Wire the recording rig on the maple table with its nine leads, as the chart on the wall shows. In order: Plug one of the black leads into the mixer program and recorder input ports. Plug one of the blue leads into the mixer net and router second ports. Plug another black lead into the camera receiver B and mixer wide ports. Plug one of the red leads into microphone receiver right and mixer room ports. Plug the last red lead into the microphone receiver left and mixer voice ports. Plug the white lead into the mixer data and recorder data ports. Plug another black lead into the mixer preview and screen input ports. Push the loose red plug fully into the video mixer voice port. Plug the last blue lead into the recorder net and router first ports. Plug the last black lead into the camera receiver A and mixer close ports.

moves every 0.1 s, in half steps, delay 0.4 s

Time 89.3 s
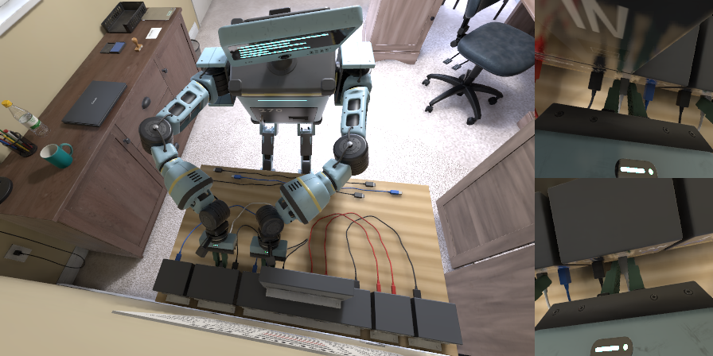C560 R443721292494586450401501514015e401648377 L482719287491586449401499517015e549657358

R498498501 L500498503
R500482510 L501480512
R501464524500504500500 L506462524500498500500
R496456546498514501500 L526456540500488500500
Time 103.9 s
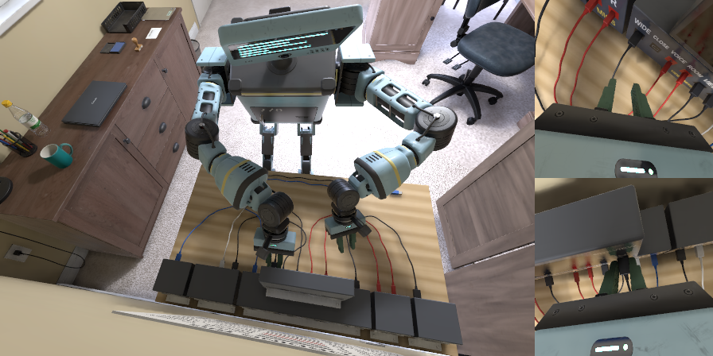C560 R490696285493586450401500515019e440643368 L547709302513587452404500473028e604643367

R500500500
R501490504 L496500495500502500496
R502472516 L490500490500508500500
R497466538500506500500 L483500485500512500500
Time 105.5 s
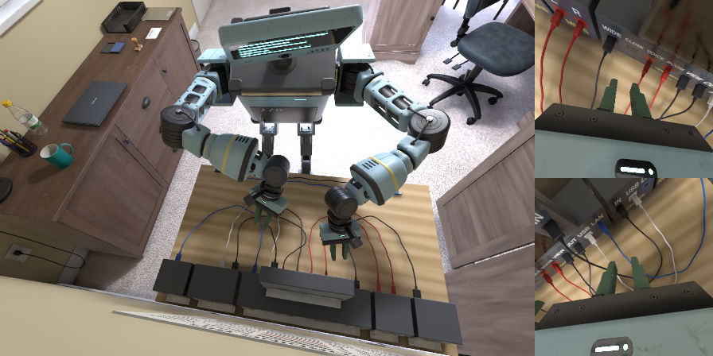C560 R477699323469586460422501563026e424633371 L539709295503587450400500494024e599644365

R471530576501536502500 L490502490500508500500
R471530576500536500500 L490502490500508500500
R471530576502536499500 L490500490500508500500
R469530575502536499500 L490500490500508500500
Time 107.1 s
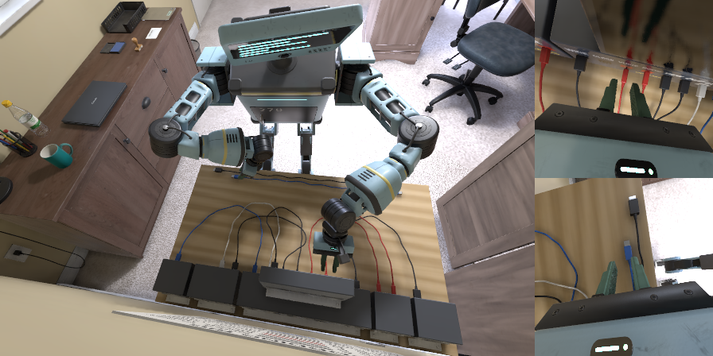C560 R454722385451587506512501599026e410646373 L530710286492587451401500516024e592646362

L499520488496500501500
L496530482494500502500
L497534480493500501500
L498530484496500501500
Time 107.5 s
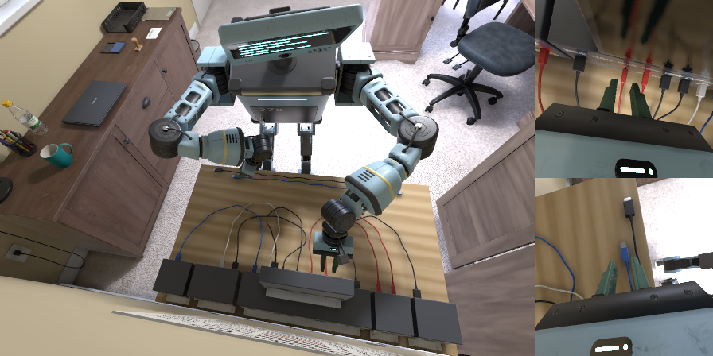C560 R454723385451587507514501599026e409647373 L530710286492587451401500517024e592646362

L497522487
L500516490497500500500
L498510494
L499506496
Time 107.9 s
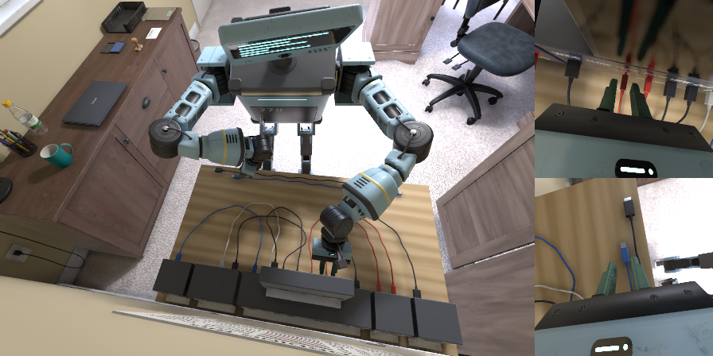C560 R454723385451587507514500599026e409647373 L529717282491584447401500517024e590650361

hold
hold
L501500502500500500476
hold
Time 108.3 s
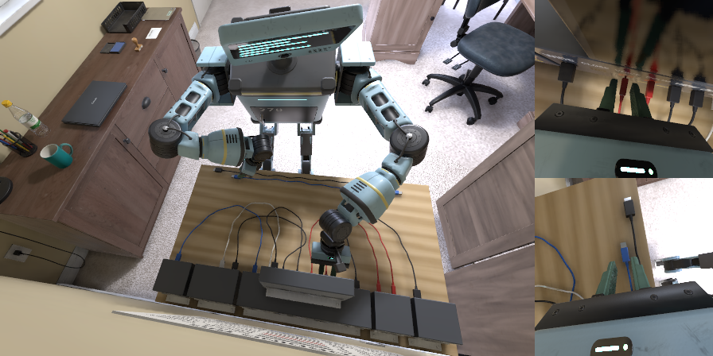C560 R454723385451587507514500599026e409647373 L529720280491584446401500517024e589653360

L500500500
hold
hold
hold
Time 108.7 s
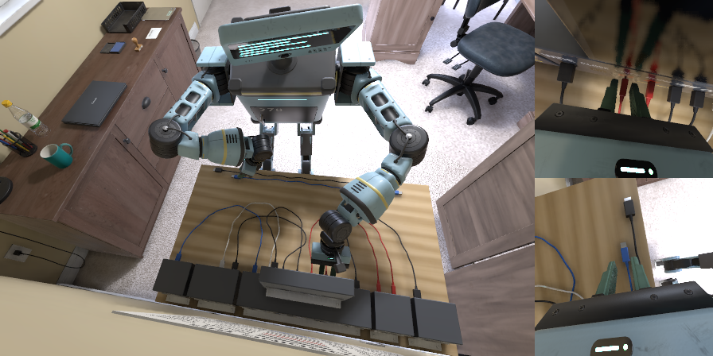C560 R454723385451587507514500599026e409647373 L529720280491584446401500517014e588653360

L501500507
L501500514
L501498524503498500500
L497498532
L495498526503498500500
L496498518
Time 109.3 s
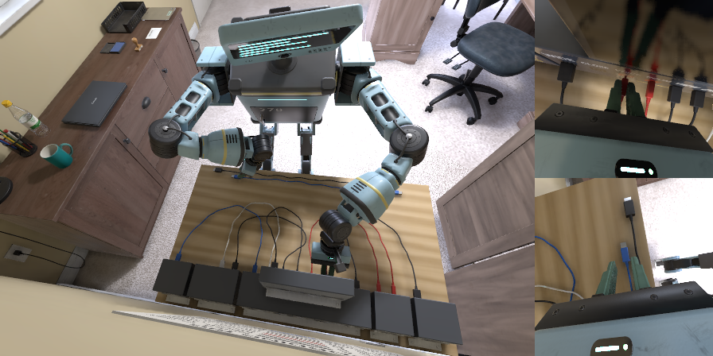C560 R454723385451587507514500599026e409647373 L529720281491584446401500516010e589653360

L499498508503500500500
L500500503
hold
hold
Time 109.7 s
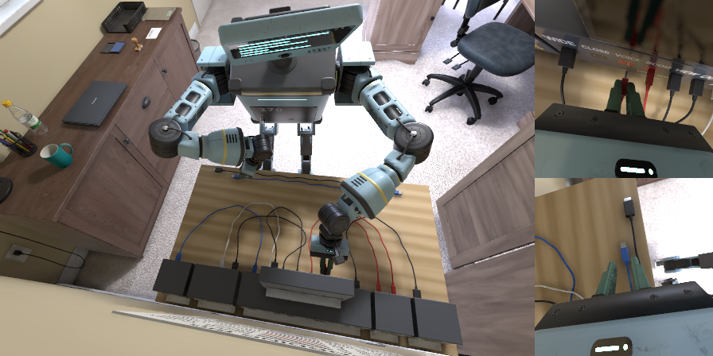C560 R454723385451587507514500599026e409647373 L528720287492584447401500515010e592652361

L501500489
L507502479499500498500
L505502481
L501500484
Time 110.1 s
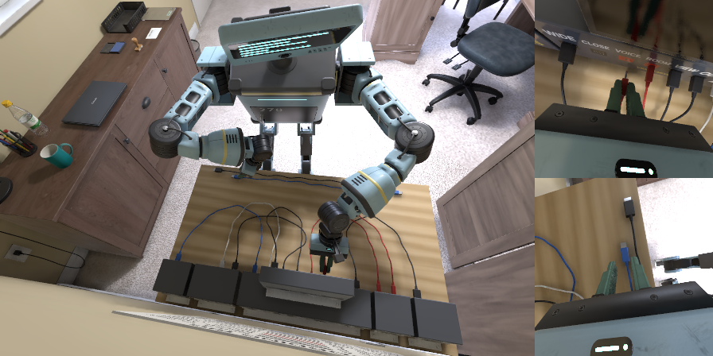C560 R454723385451587507514500599026e409647373 L528719288492585448401499515010e592651361

L497500487
L496500485
L496500482
L495500481
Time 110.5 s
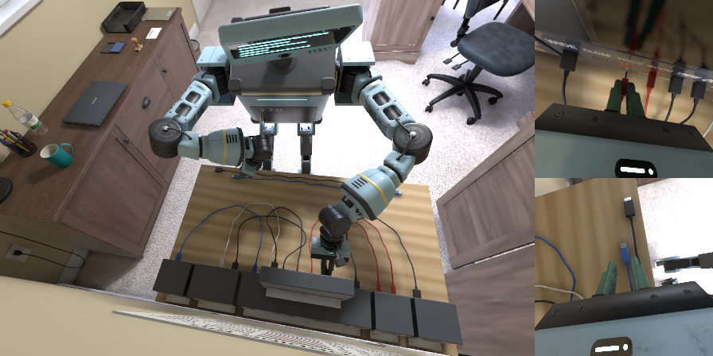C560 R454723385451587507514500599026e409647373 L529720284492585448401500515010e591652361

L496500478
L496500475
hold
L497500487
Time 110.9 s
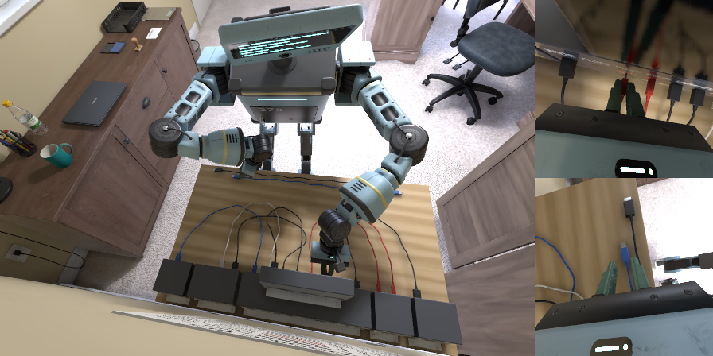C560 R454723385451587506514501599026e410647373 L529720281493585448401500515010e588653360

L499500498
L501500507
L499500508
hold
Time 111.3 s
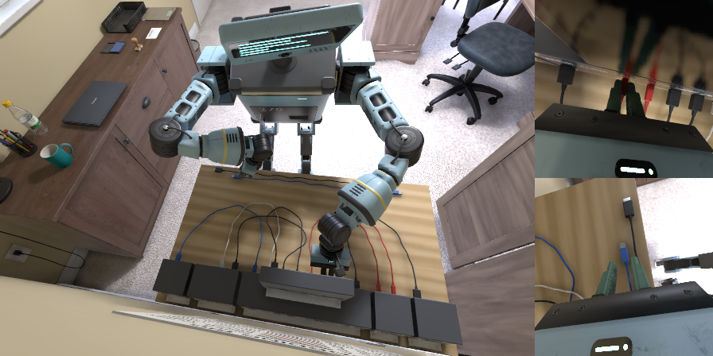C560 R454723386451587506514501599026e410647373 L528720279493586449401501515010e586654359

hold
L499498508501500502516
hold
L501498504
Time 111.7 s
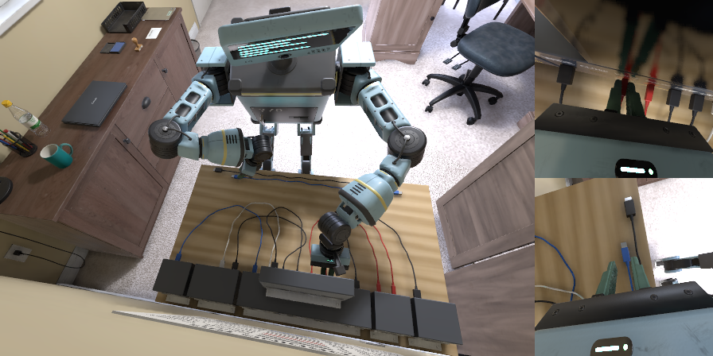C560 R454723385451587507514500599026e409647373 L528720279492584447401500515010e587653359

hold
L501492504
L502472516
L514458535500494500500e529466511
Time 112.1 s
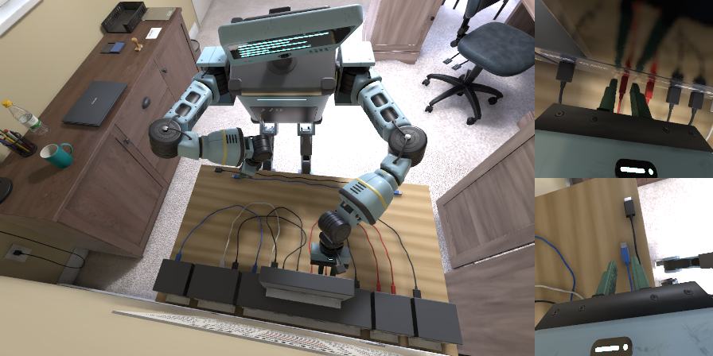C560 R454723385451587506514501599026e409647373 L528719280492584447401500515026e588653360

L535460554502482499500e542460518
L548470564502472499500e548464523
L555482564500466500500e550478525
L559492563500464500500e547486524
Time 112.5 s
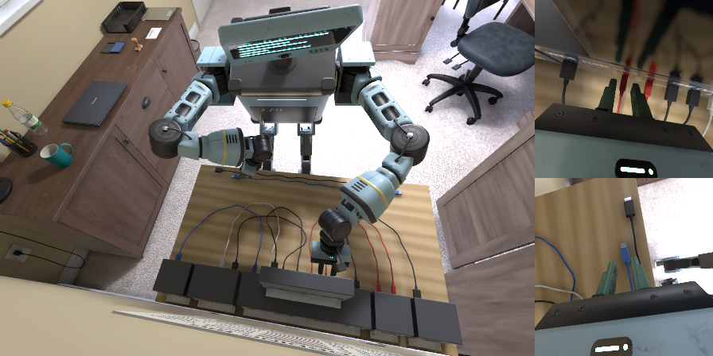C560 R454723385451587507514500599026e409647373 L529716283492585447401500514026e591649361

L559498563503464500500
L558500561503464500500
L559500560502462499500
L558500561502462499500
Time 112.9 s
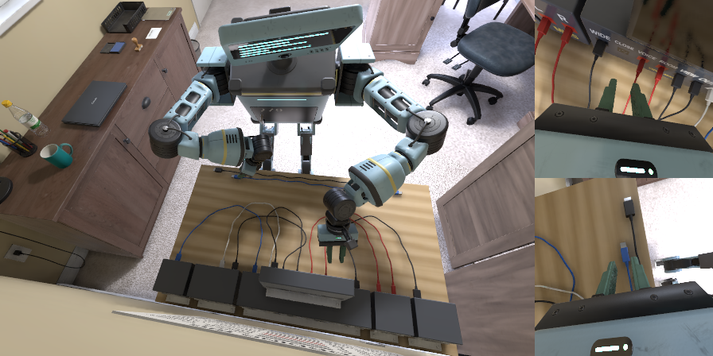C560 R454723385451587507514500599026e409647373 L540710297504585447400500493026e602644366

R500498500 L558502561502464499500
L559504563500464500500
L559506563501462502500
L556510563503462500500e530498525
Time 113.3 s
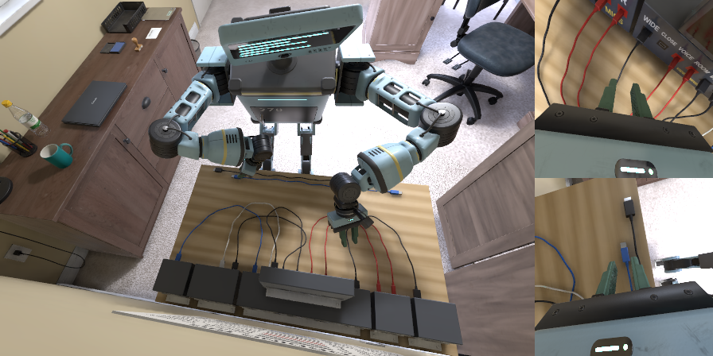C560 R454723385451587507514500599026e409647373 L553709310518585451406500466026e611643371

L556512563502464499500
L556514563502464499500
L558516564503464500500
L558518564501464502500
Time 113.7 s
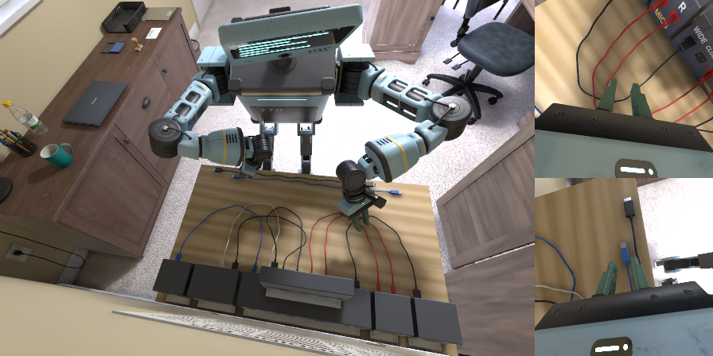C560 R454722385451587507514500599026e409647373 L566710324530586458419499441026e618643377

L555518564500464500500
L555520564502464499500
L555520564502464499500
L555520564500464500500
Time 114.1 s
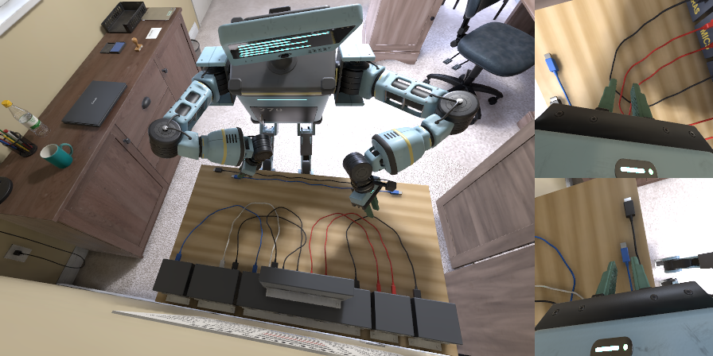C560 R454722385451587507514500599026e409647373 L577713336539586467436500424026e624645382

R503500500501500502500 L555520564500464500500e532514548
L549516556500468500500e527508545
R500500500 L536512543501474502500
L521508527501484502500
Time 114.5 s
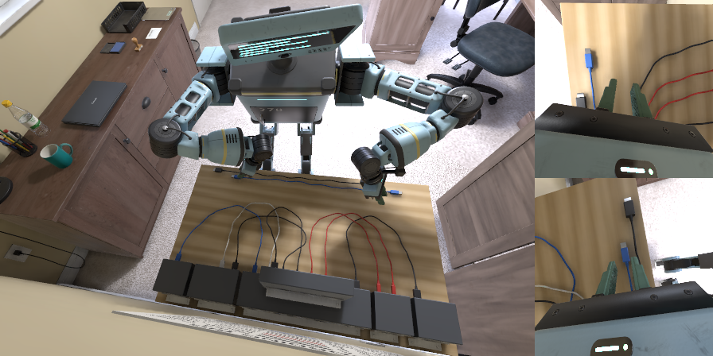C560 R454723385451587507514500599026e409647373 L589717350546586479459500409026e632649391

L509504511
hold
hold
R491508502500500500494 L508508497
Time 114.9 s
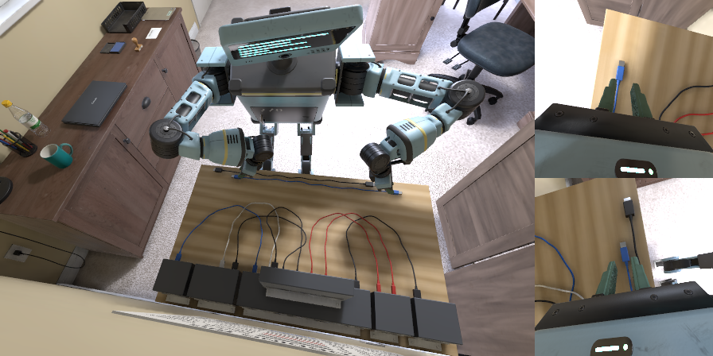C560 R454722385450586507514500599026e410647373 L600721363549587491484500401026e639652402

R484518505500502500500 L516518495502500499500
R481524505 L521526494502502499500
R481526505499502498500 L521528494
R485526504 L516526495
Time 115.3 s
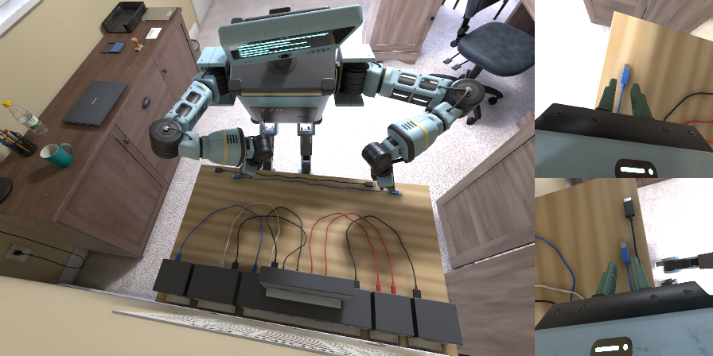C560 R454723385450586507514500599026e409647373 L601722363549587492484500401026e639653403

R491522502 L509524498
R496518501 L504518499
R498514501 L503512500
R498508501 L500506500
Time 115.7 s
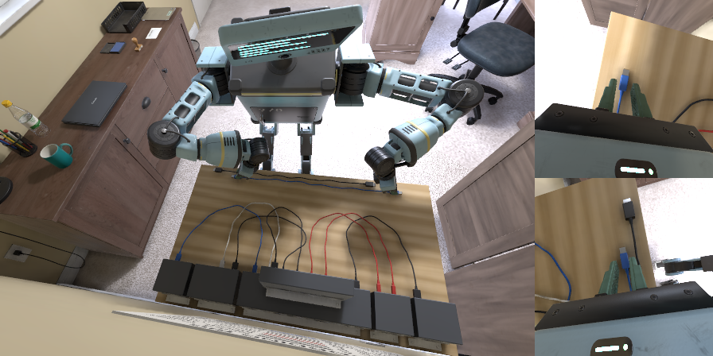C560 R450728387451587507516500599020e406651374 L605727362549587492484500401026e640655404

R500502500 L500502500
hold
R500500500500500500480 L500500500500500500474
hold
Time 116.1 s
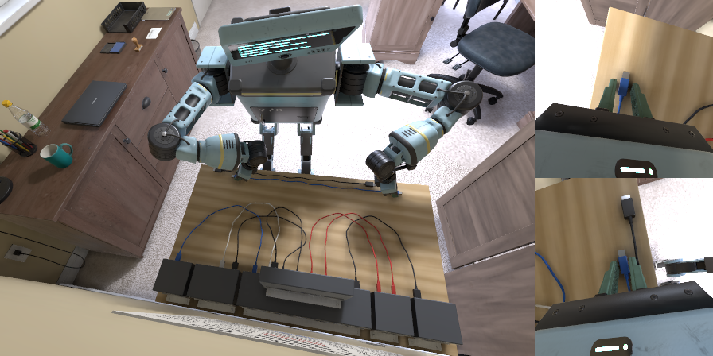C560 R449732387451587507515500599020e406653374 L606731362549587492484500401026e640655404

R500500500
hold
hold
hold
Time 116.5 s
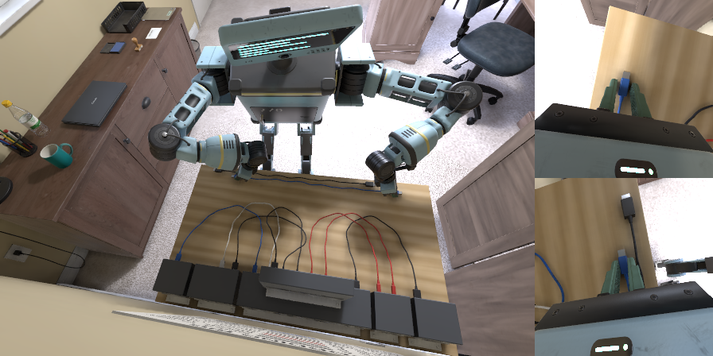C560 R449732387451587507515500599014e406653374 L606731362549587492484500401015e640655404

R500486497 L499486498
R501468494 L498468494
R501450492e496460505 L495450491
R503438490 L495440491
R501434489 L494434489
R501436489 L494436489e499478498
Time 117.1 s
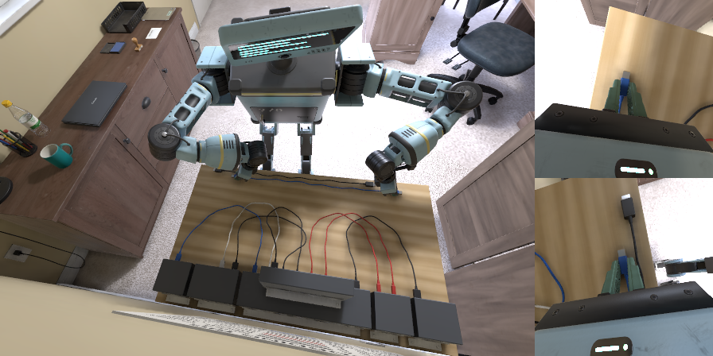C560 R449731387451587507515500599014e405652374 L606730362549587492484500401014e640655404

R501448492e503452510 L495448491e499480496
R501464494e507450509 L498464494e498486497
R500480497e505470506 L499482498
L499492498
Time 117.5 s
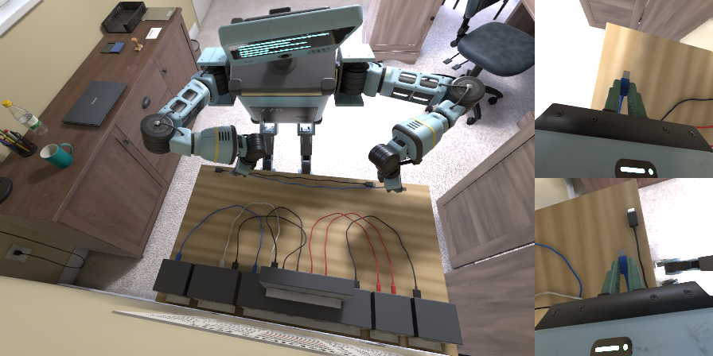C560 R449716384451587507515500599014e403640376 L605715359549587492483500401014e641651405

hold
hold
B500500499
B502496492
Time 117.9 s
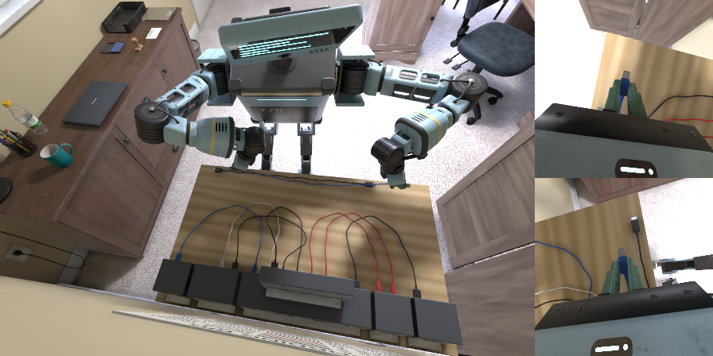C560 R449709383451587507515500599014e404633378 L604709358550586492484500401014e640649405

B504488480
R496502498502500499500 B506479467
B507473458
B508471455
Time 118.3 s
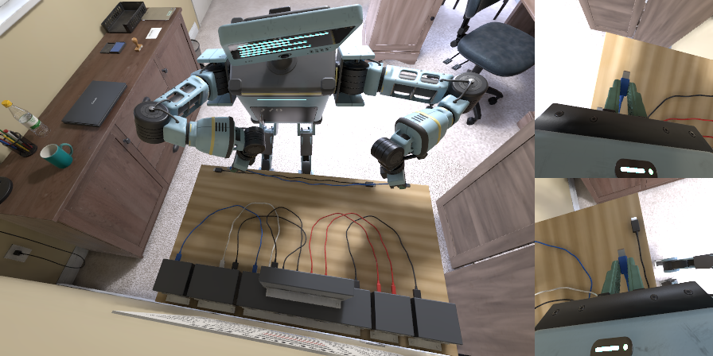C560 R449709383451587508516500599014e403634378 L604709358550586492483500401014e639649404

B508472457
B507477463
B505484474
B502493488
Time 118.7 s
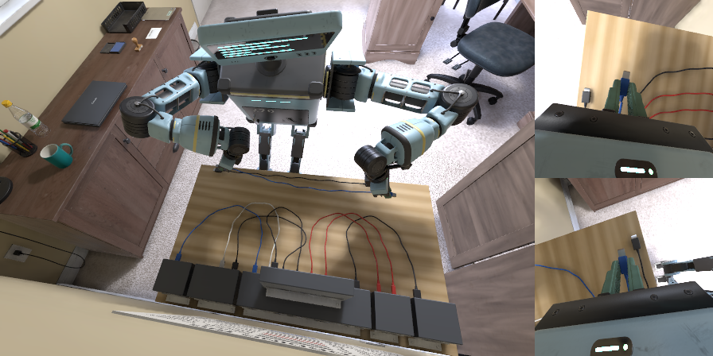C560 R431709387452587513526500596014e382634389 L582709346549586487473500404014e620649386

hold
hold
hold
hold
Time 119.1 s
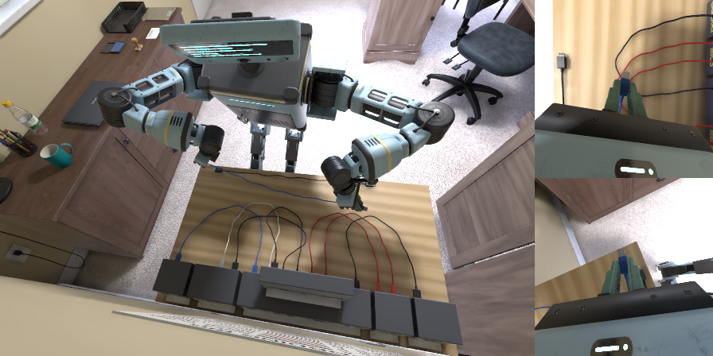C560 R414709393454587518536500593014e369634398 L560708337547586482463501407014e606649375

hold
hold
hold
hold
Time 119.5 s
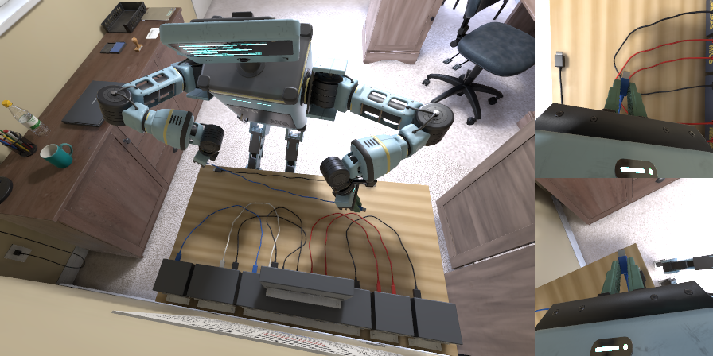C560 R415709393453587518535500593014e370634398 L562709337547587482463500407014e606649376

hold
hold
R497498490500494500500 L481500495500506500500
R490498477500488500500 L459500489500512500500
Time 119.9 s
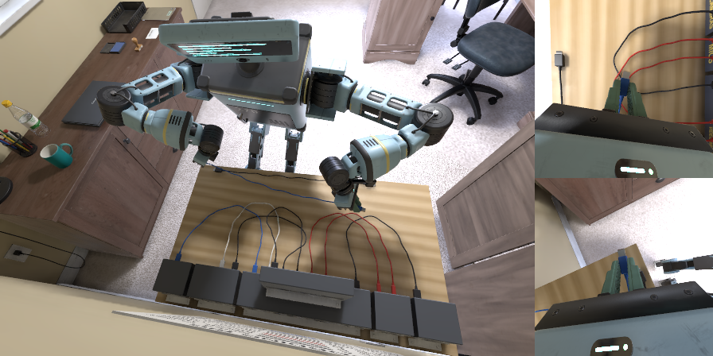C560 R415709393454587518536500593014e369634398 L561709337547586482463500407014e606649375

R485498464500480500500 L437500484500518500500
R481496456500474500500 L420502479500522500500
R482494454500474500500 L413502479500524500500
R482496454500472500500 L412500478498524501500e435480446
R480496452498472501500 L411500480500524503500e432480452
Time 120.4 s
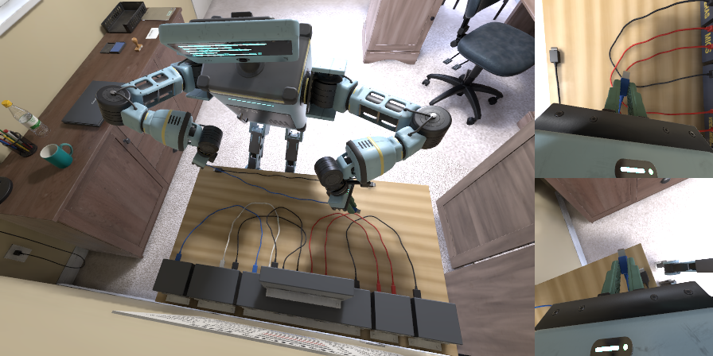C560 R413709390453587515529500596014e369634398 L555709335546586479458500409014e603648372

R482496451498472501500 L409498484501526502500
R481494446500470500500 L403492486500528500500
R477494442500466500500e489494511 L395488488498530501500
R478494439499466498500e491490512 L390486492498532501500
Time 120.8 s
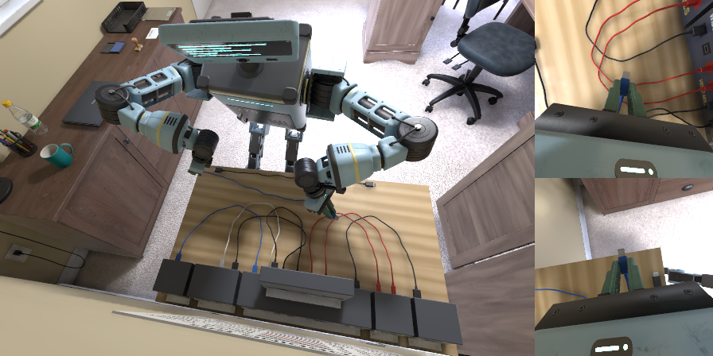C560 R409708380450587505509499600014e368633399 L536709331541586471442500419014e590644359

R479496440499466498500 L391486494500530500500
R479496440500464500500 L392492488500530500500
R479494440500466500500 L393498479501530502500
R480494442499468498500 L392502472501530502500e416498487
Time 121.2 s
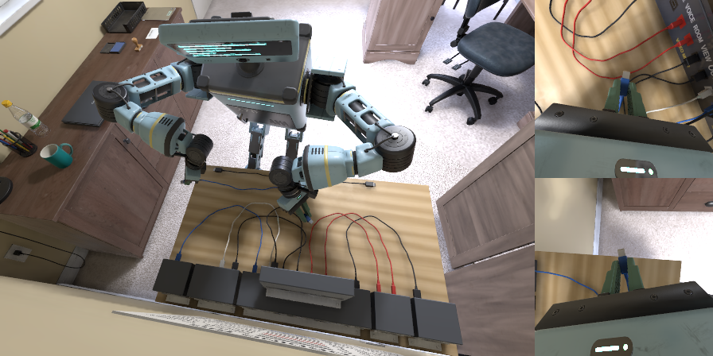C560 R404707367450587493484500599014e366633401 L514707328534586462426500433014e572641350

R481494444499466498500 L393506469498530501500e417498491
R480494445498466501500 L395508465498530501500
R481494446498468501500e492496509 L396510464498530501500
R483496445500468500500 L396512464498530501500
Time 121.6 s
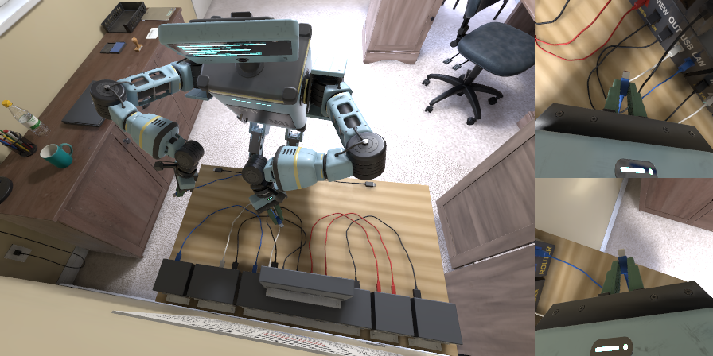C560 R400706354454587480460500591014e363632404 L490705325525587456412501452014e553640344

R483498445500468500500 L396512464498530501500
R483502445499468498500 L398516463498530501500
R483502445499468498500 L402516462498530501500
R486508450500470500500 L420518466500526500500
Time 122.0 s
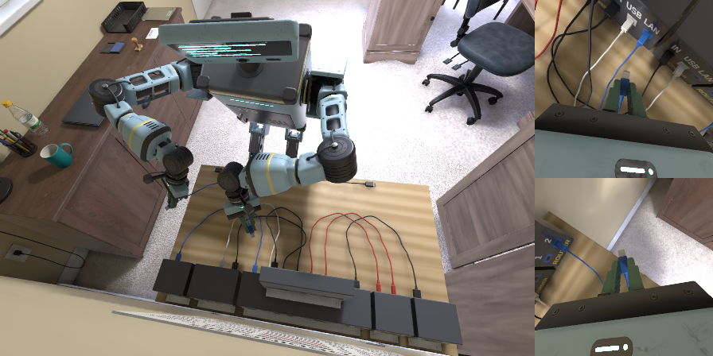C560 R395705341461587469438500578014e361633406 L466707318514586452404501473014e535641343

R490514457500474500500 L438520469498522501500
R491526459500474500500 L450530468500522503500
R494534459498474501500 L460538468500524500500
R496532465497480500500 L471534472500520500500
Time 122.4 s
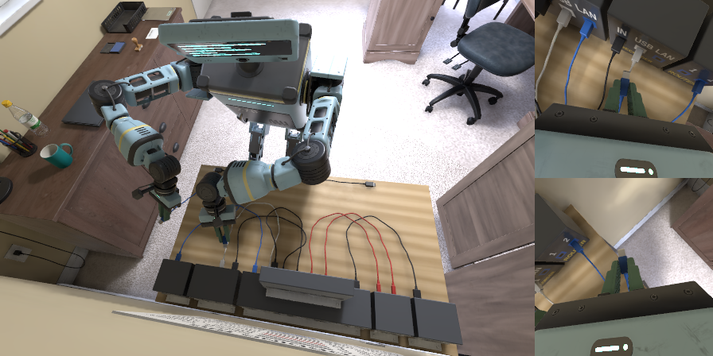C560 R391706328471587460419500559014e359636407 L442711310502586450400501497014e515647346

R496524475499486498500 L480524480498514501500
R499512488500492500500 L490512490
hold
hold
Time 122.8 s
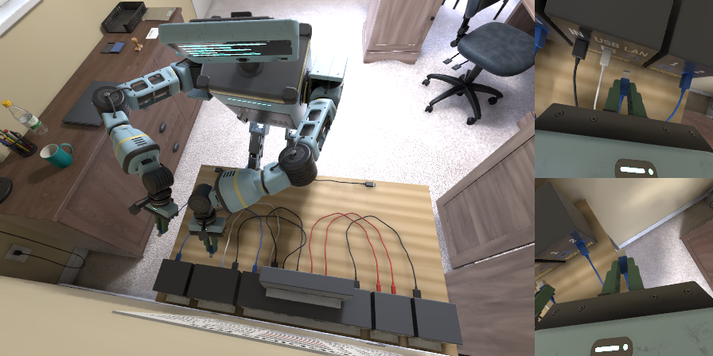C560 R389711320478587455410500544014e359640405 L432718305494586450401500512014e510652347

hold
L502500499
hold
L502500499
